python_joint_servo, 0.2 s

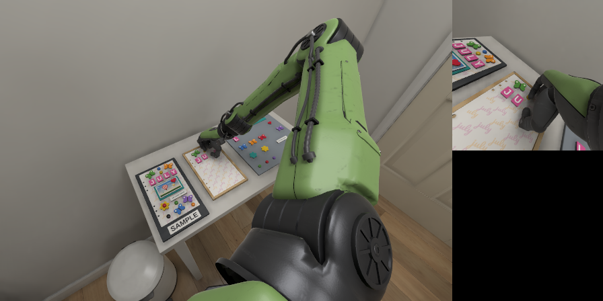R joints -50 112 105 -8 118, 461 -402 3, 0 14 -99, 100 -1 0, 12, tips 17 28 107, 18 66 107, 6 43 74, -10 40 66. Torso joints 626. Base. Head -51 48. Camera 100 -61 572, 42 -52 -75, -78 -63 0
arm.servo_j([-0.876, 1.961, 1.829, -0.147, 2.059])
arm.gripper.move(0.012)
arm.move_thumb(0.017, 0.028, 0.107)
arm.move_index(0.018, 0.066, 0.107)
arm.move_middle(0.006, 0.043, 0.074)
arm.move_ring(-0.010, 0.040, 0.066)
torso.move(0.626)
base.move(0.000, 0.000, 0.000)
head.move(-0.893, 0.841)

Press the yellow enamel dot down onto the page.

arm.servo_j([-0.863, 1.936, 1.830, -0.140, 2.042])
arm.move_index(0.018, 0.067, 0.108)
arm.move_ring(-0.010, 0.040, 0.065)
head.move(-0.891, 0.841)
